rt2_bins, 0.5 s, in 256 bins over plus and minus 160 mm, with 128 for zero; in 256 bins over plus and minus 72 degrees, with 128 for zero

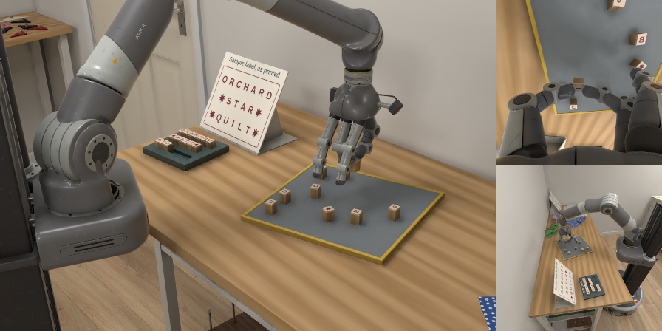R 640 53 85, -5 -3 -100, -84 -53 6, 11, tips 0 -20 158, 30 98 175, 0 15 160, -30 95 176. Base. Camera 45 -1201 748, 24 87 -44, 95 -30 -5

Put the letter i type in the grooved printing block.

0 45 212 128 126 130 125 255 128 128 128 128 126 128 128 128 128 128 128 128 128 128 128
